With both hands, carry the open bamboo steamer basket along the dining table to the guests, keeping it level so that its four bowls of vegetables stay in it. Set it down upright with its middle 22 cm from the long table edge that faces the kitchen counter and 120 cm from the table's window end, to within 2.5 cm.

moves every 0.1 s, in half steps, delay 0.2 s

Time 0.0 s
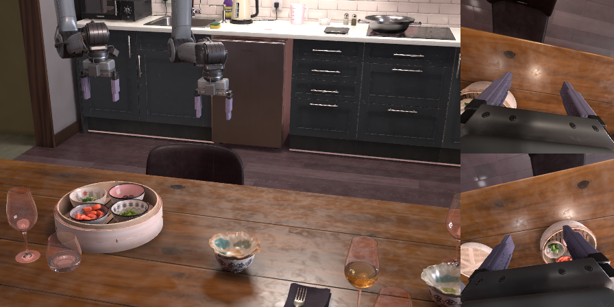C521 R393640728500600500597500476094e350609804 L487654725500600500597500476094e454613808

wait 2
Re488498489
Re480496483
Re481496482
Re484496482
hold
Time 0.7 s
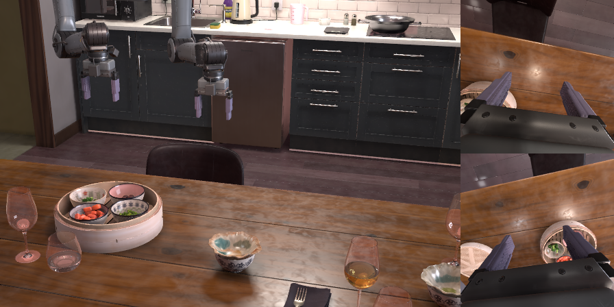C521 R393640728500600500597500476094e347608801 L487654725500600500597500476094e454613809

hold
hold
hold
B500501508
B500502522
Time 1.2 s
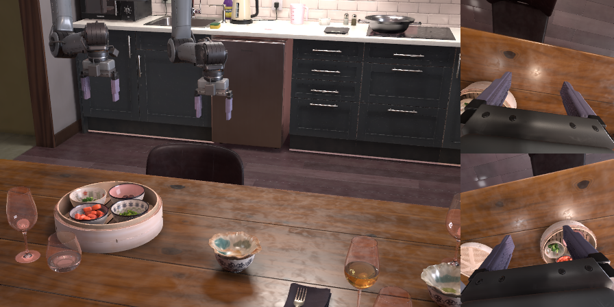C521 R393640728500600500597500476094e346608800 L487654725500600500597500476094e454613809

B500503539
B500505552
B500506561
B500506566
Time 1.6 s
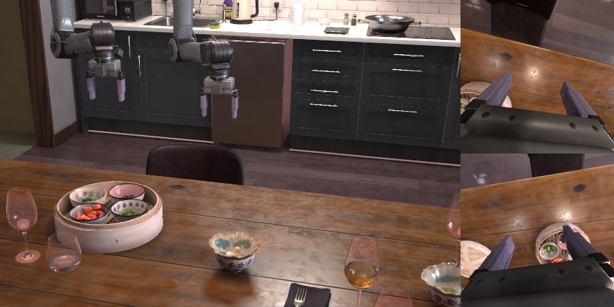C521 R402640727500600500599500484094e350608794 L496654733500600500599500484094e457613814

B499506567
B499505562
B500504552
B500503539
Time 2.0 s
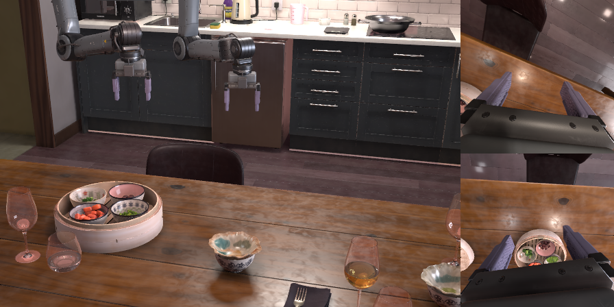C521 R425640729500600500600500504094e360608784 L516654753500600500600500504094e460613825

B500502524
hold
hold
hold
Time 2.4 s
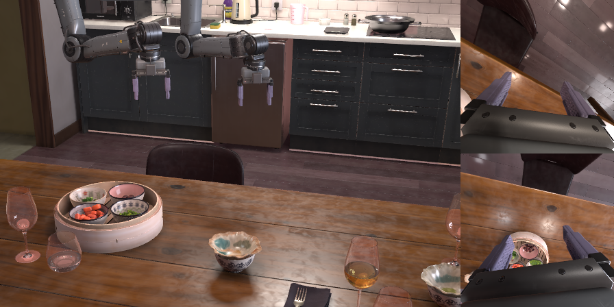C521 R436640732500600500599500515094e365608780 L524654766500600500599500515094e461613830

hold
hold
hold
R489500485496498499460 L487500481496500499460
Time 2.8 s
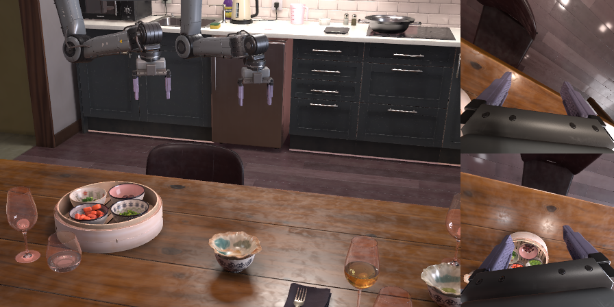C521 R435640732500600500599500514094e364608781 L524654765500600500599500514094e461613830

R476500466491498499460 L472498461491498499460
R462500445487498498460 L454498438486496496460
R454500433482496498500 L444496422484496495500
R448500427482496498500 L439494415484496495468
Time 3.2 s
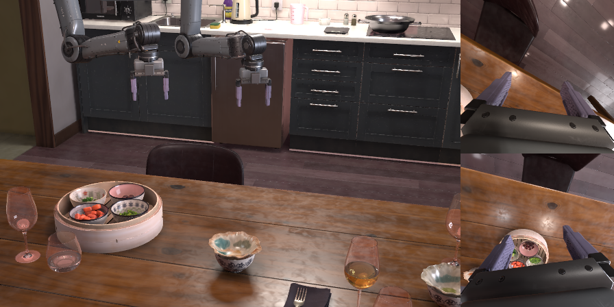C521 R432640727501600495599500515094e361608779 L519654759501600495599500515087e460613830

R447500425482496498464 L436494412482496496500
R450500426482496498500 L436492412482498498500
R448502427485496499500 L437492414484498497500
R447502425485496499500 L439490413486496496500
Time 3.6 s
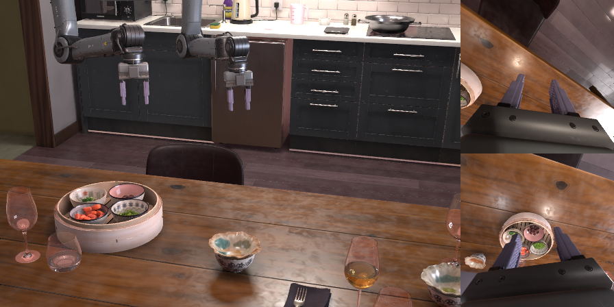C521 R421640711503598482598500519049e354609778 L506653741505598483598498518048e463614829

R450500426487498498500 L438490416486498496500
R448502429487498498500 L437490414487498498500
R448502427487496498500 L437490414487498498500
R448502427489498499500 L435490414489498498500
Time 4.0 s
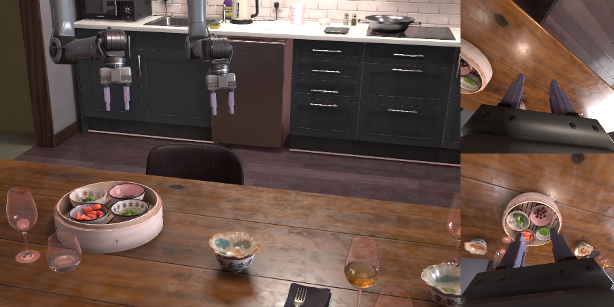C521 R409640694505596472598501521048e352609778 L492651722508596473598497521048e472614823

R450502428491498499500 L436490416491498499500
R448502427491498499500 L437488414491498499500
R448502429491498499500 L436486416491500499500
R448502429491498499500 L436486418493500498500
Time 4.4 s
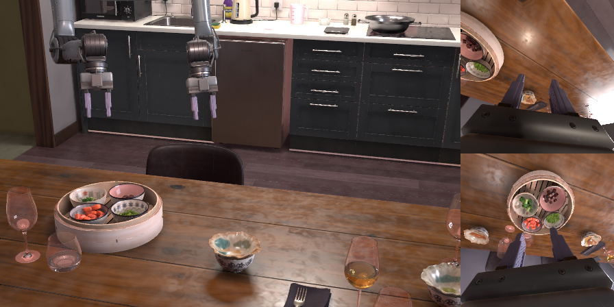C521 R398641678507593465597502523048e354608775 L477649702511593466597497523048e478612808

R448504429494500500500 L436488416494498500500
R448504429496500499500 L436486416
R447502429496500499500 L436486416496500499500
R448504433 L438486417
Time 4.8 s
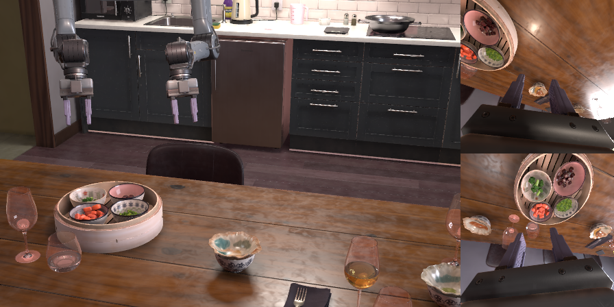C521 R386642662507592461597502524048e357604768 L463646684512591461597497524048e474607790

R451504436498500501500 L441488427
R464502449 L453488442498500501500
R475502469498500501500 L470492462
R489504487 L486498484
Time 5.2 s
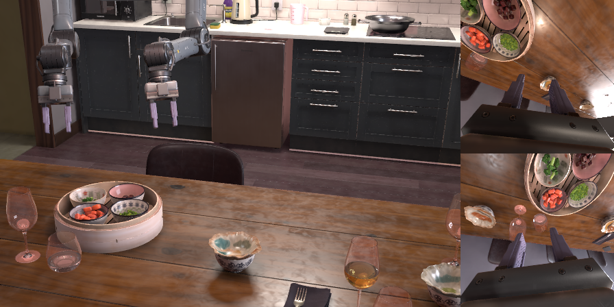C521 R375642647508591459597502524048e356598758 L450643666513591460597497524048e466598774

R497502497
hold
hold
hold
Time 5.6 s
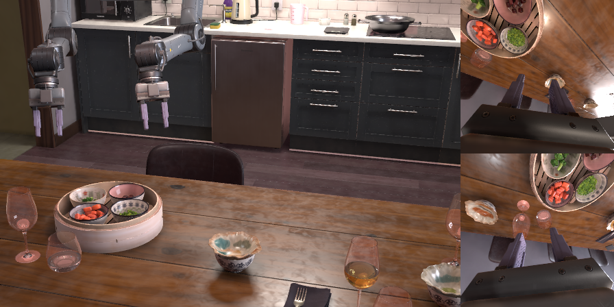C521 R373643644508591458597503524048e356597757 L447643663512591459597498524048e465596772

R501506502 L502506499
R500516500e503516501 L502516499e500516500
R500528500e502530499 L500528500e500530500
R501538502e500538500 L499538503e500538500
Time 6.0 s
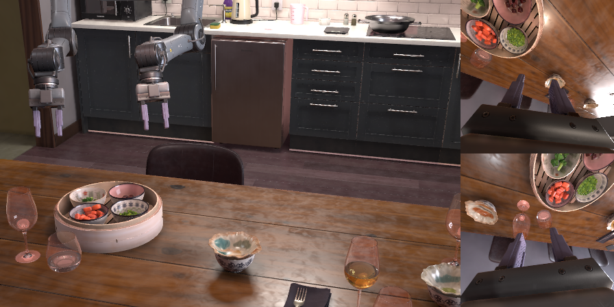C521 R373644644508591458597503524048e356598757 L447644663512590459597498524048e465597772

R500544500e500538500 L500544500e498538501
R500548500e500540500 L500548500e498540501
R500546500e500540500 L500546500e500540500
R500538500e500540500 L500538500e500540500
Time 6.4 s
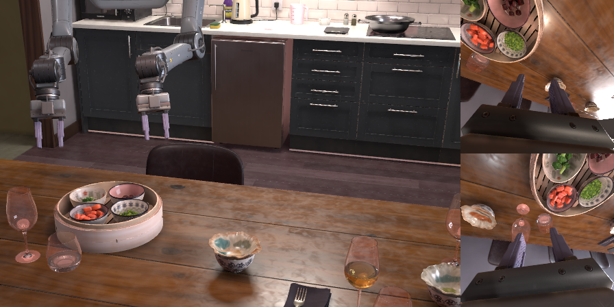C521 R373654644508591458597503524048e356607757 L447654663512591459597498524048e464606772

R500536500e500540500 L500536500e500540500
R500540500e500540500 L500538500e500540500
R500542500e500540500 L500542500e500540500
R500538500e500540500 L500540500e500540500
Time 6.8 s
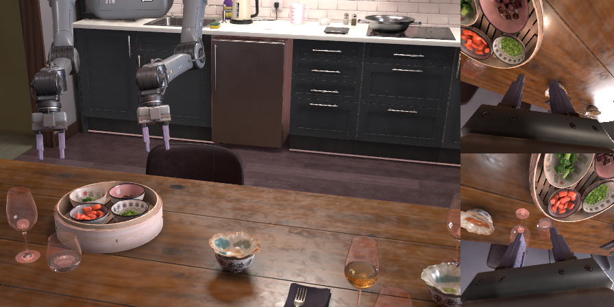C521 R373663644508591458597503524048e356616757 L447663663512591459597498524048e464615772

R500538500e500540500 L500538500e500540500
R500540500e500540500 L500538500e500540500
R500542500e500540500 L500542500e500540500
R500540500e500540500 L500540500e500540500
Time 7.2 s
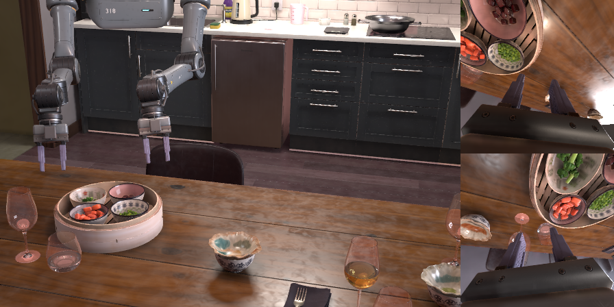C521 R373672644508591458597503524048e356625757 L447672663512591459597498524048e464624772

R500538500e500540500 L500538500e500540500
R500538500e500540500 L500538500e500540500
R500538500e500540500 L500538500e500540500
R500540500e500540500 L500540500e500540500
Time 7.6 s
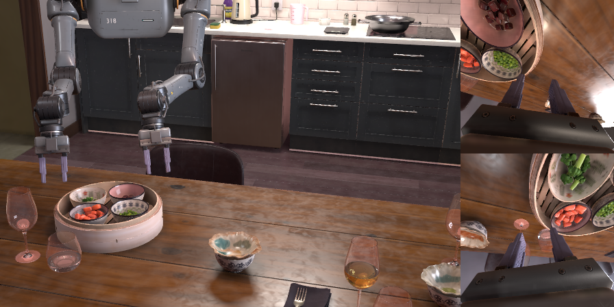C521 R373681644508591458597503524048e356634757 L447681663512591459597498524048e464633772

R500540500e500540500 L500540500e500540500
R500534500e500540500 L500534500e502540499
R500522500e500536500 L500522500e502536499
R500510500e500520500 L500510500e502520499
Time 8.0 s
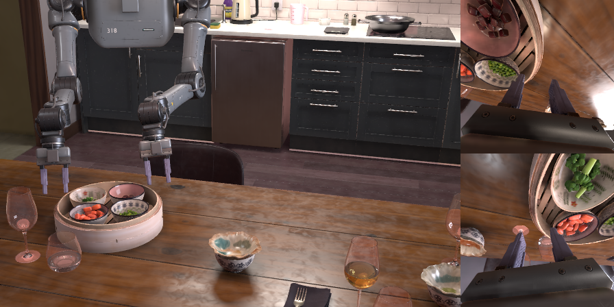C521 R373689644508591458597503524048e356643757 L447689663512591459597498524048e464642772

hold
hold
hold
hold
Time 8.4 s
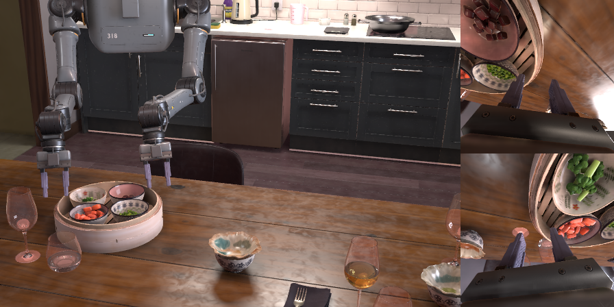C521 R373690644508591458597503524048e356645757 L447690663512591459597498524048e465644772

R500504500 L500504500
R501516497500498500500 L498516501
R501530496 L496530501
R499542498500498500500 L496544501502498499500
R500550500 L498550501
